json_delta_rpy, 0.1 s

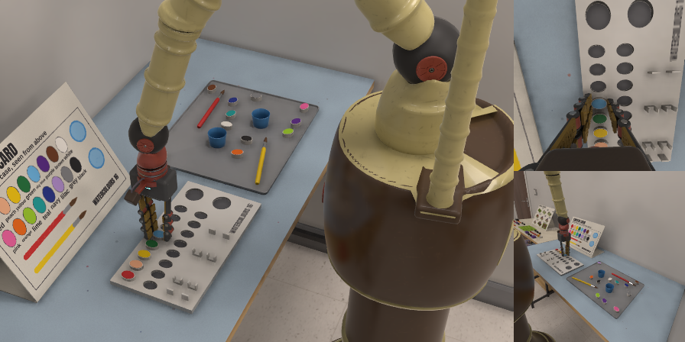R 562 91 36, 0 0 -100, -98 19 0, 31. Base. Camera 63 1256 1284, 17 -74 -65, -97 -23 1

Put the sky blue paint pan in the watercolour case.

{"arm": {"grip": 0.32}}
